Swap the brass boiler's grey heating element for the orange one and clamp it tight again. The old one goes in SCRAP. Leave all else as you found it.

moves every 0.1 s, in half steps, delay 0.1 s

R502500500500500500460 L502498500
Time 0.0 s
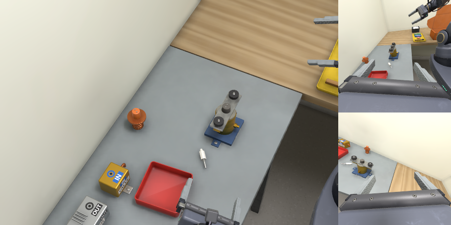C554 R586758493415538537521458589110e622709399 L513767385523531592592524468110e566713309

R497502506498498498460
R493506513497494492460
R483514526494490483500
R474522538490486475460
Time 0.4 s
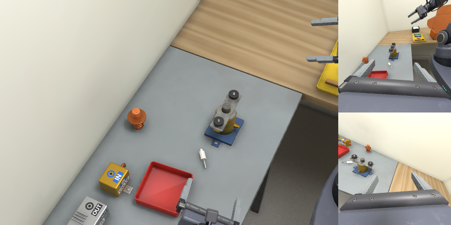C554 R585759495416542534516459590087e623708401 L513766385523531592592524468110e566713309

R467528545489482469466
R467528549491482467500
R465528549491480465500
R467526547491480465500
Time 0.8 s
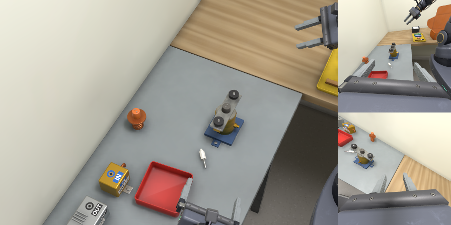C554 R577766506426564518493466594046e625705420 L513766385523531592592524468110e566713309

R466526541493480465500
R465526533495482467500
R460526516497482468500
R454524499499482468500
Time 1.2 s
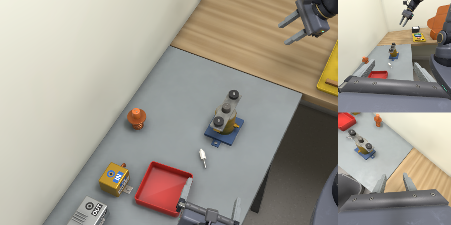C554 R570771513440580506475473593046e628705434 L513766385523531592592524468110e566713309

R450522481499482468500
R447522465499482468500
R443522446501482468500
R441520430501482468500
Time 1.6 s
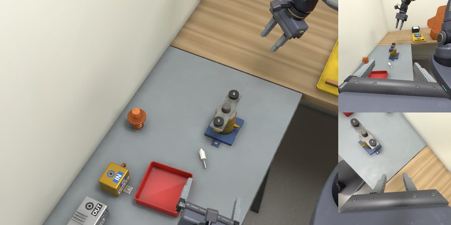C554 R558777506463593498455484588046e635709453 L513766385523531592592524468110e566713309

R437518423503482470500e510556624
R435518421505484472500e476562622
R436518419505484472500
R436518417507484471500
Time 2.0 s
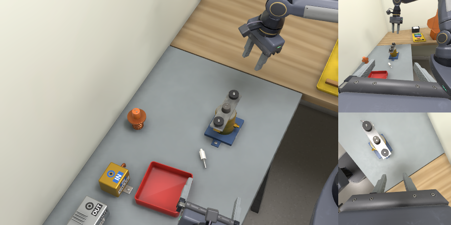C554 R546781493481598497444492582046e635718471 L513766385523531592592524468110e566713309

R443516424507486473500
R458512442504488480500
R474506461503492488500
hold
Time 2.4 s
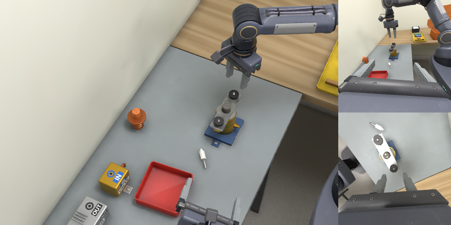C554 R535784479500600500435500576046e614727482 L513766385523531592592524468110e567713309

hold
hold
hold
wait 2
R502498498
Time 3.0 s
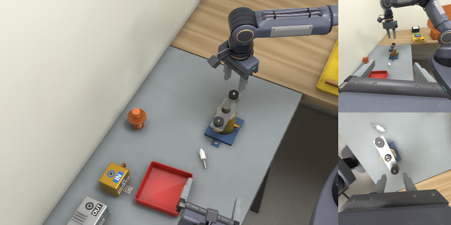C554 R535784478500600500435500576046e613727482 L513766385523531592592524468110e567713309

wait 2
R502498500498530500500e498500500
R502498500498562500500
R502498498500576500500
R502498498500574500500
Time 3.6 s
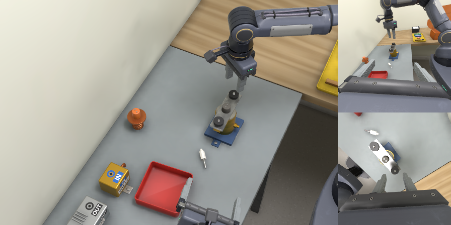C554 R535784478500600500465500594046e613725480 L513766385523531592592524468110e567713309

R504506498500552500500e500480476
R504512500500532500500e500472464
R504518500500522500500e495466451
R504522500500522500500e492466443
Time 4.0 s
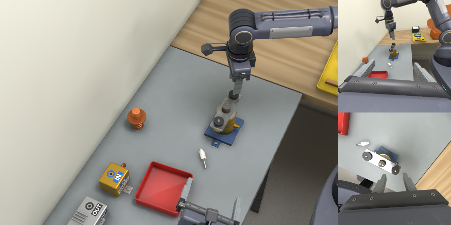C554 R535786478501600500491500600046e613721476 L513766385523531592592524468110e566713309

R504524502500522502500e488468441
R504524504500524502500e484470440
R506524505500526500500e478474442
R506526503500526500500e474480441
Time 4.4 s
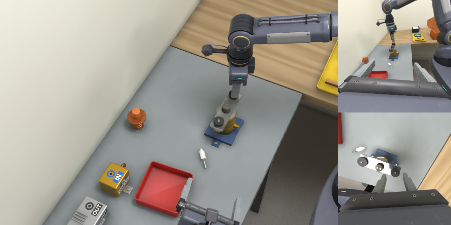C554 R535792479500600500510500599046e610713461 L513766385523531592592524468110e566713309

R506528503500526500500e468484439
R504528502500528500500e464488438
R504524502500526500500e463492444
R504522502500520500500e468498455
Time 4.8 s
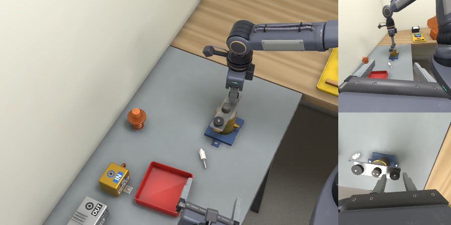C554 R535797479500600499527501596046e605711452 L513766385523531592592524468110e566713309

R504512504502512500500e481500472
R504504502502506500500e491500489
hold
R502500500500500500460
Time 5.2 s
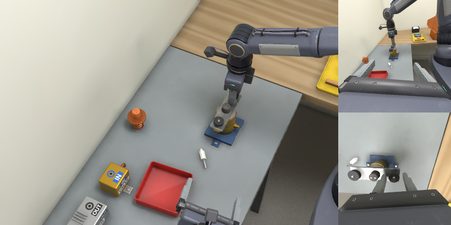C554 R536799479500600500534500594046e601710445 L513766385524531592592524468110e567713309

R502500500500500500460
R502498500500500500460
R502498500500500500462
hold
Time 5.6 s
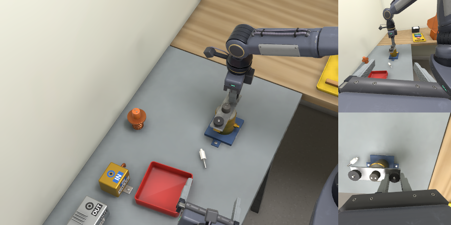C554 R535799479500600500534500594028e601711445 L513766385523531592592524468110e566713309

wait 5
R504498502500454500500
R504498502502408500500
R504498502502384500500
R502498502502382500500
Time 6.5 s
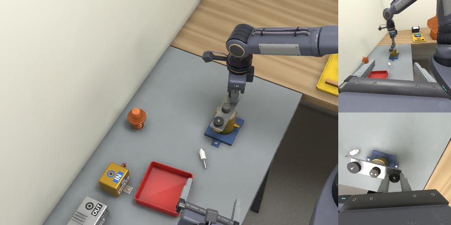C554 R535799479500600499494501600028e602711448 L513766385523531592592524468110e566713309

R502498500504382500500
R502498500504384500500
R504498500504384500500
R504498500504384500500
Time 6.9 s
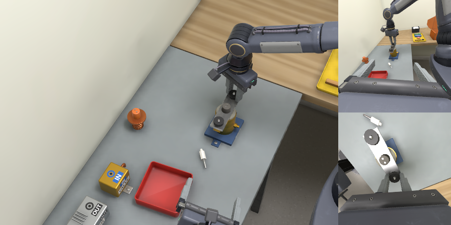C554 R535799479500600499421501561028e604712453 L513766385524531592592524468110e567713309

R504498498504384500500
R504498498504382500500
R504498498502382500500
R504498498502382500500
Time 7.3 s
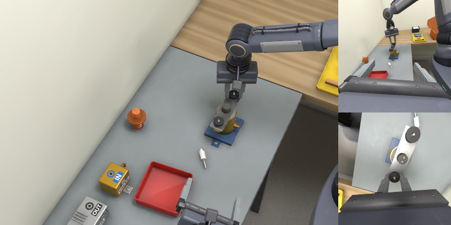C554 R535799479500600500401500483028e605712456 L513766385523531592592524468110e567713309

R506498499502382500500
R506498499502380500500
R506498499502382500500
R508498499502382498500
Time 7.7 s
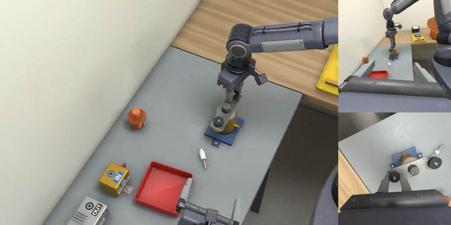C554 R535799479500600500438500422028e606713458 L513766385523531592592524468110e567713309

R508498499502382498500
R508498501504384498500
R508498501504380498500
R508498501504382498500
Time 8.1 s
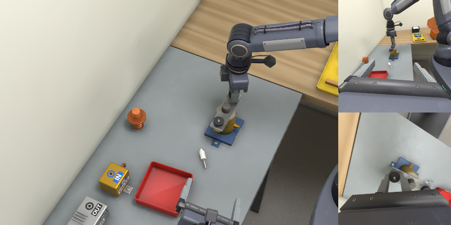C554 R535799479499600499527499404028e608714461 L513766385523531592592524468110e567713309

R508498501504382498500
R508498503506382499500
R506498503506382499500
R506498503506382501500
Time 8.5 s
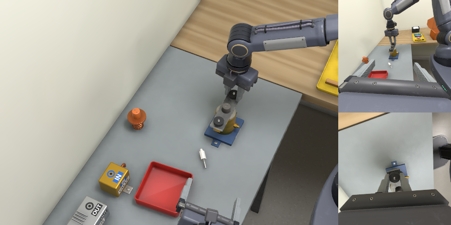C554 R535799479500600499590500456028e608715464 L513766385523531592592524468110e567713309

R506498503504384500500
R506498503504382500500
R506498503504382500500
R504498502504384500500
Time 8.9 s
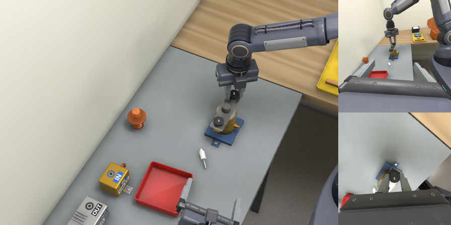C554 R535799479500600499596500528028e609716465 L513766385523531592592524468110e567713309

R504498502502382500500
R504498502502390500511
R504498502502428500500
R504498502502470500500
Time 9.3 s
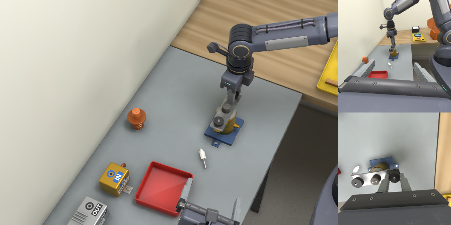C554 R535799479500600499539501592028e610717468 L513766385524531592592524468110e567713309

R502498500
hold
hold
hold
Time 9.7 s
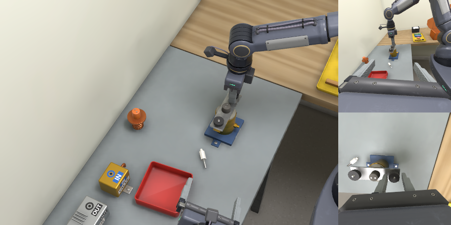C554 R536799479500600500534500594039e610717468 L513766385524531592592524468110e566713309

R502498500500546500500
R502498500498594500500
R502498498498614502500
R502498498498618502500
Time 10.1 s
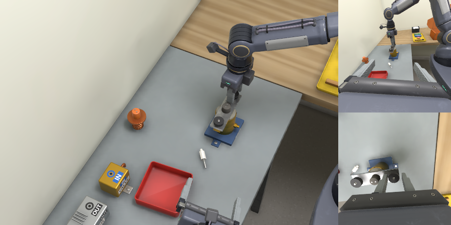C554 R536799479500600500569500572039e610716467 L513766385523531592592524468110e566713309

R502498498498620500500
R502498500498616500500
R502500500500618500500
R502500500500618500500
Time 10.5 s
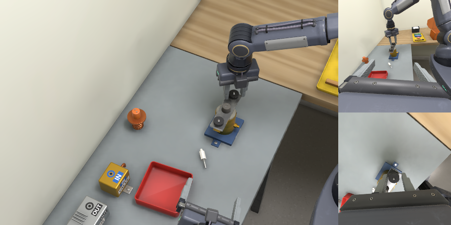C554 R536799479500600500600500496039e609715464 L513766385523531592592524468110e566713309

R500498498498616502500
R500498498498618502500
R502498498498616500500
R504500500498616500500
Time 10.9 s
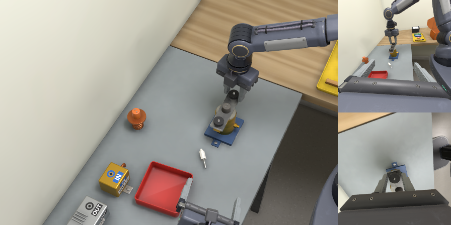C554 R535799479500600500565500424039e608714462 L513766385523531592592524468110e566713309

R502500500498618500500
R502498500498618502500
R502498498498620502500
R502498500498620500500
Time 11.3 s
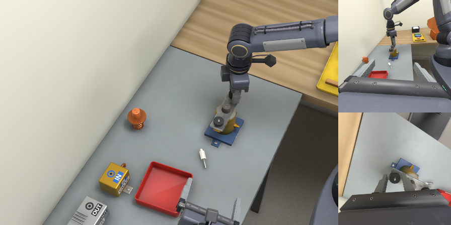C554 R536799479500600500486500401039e607713459 L513766385523531592592524468110e566713309

R502498498498616500500
R502498500498618500500
R502498500500618502500
R500500500500616502500
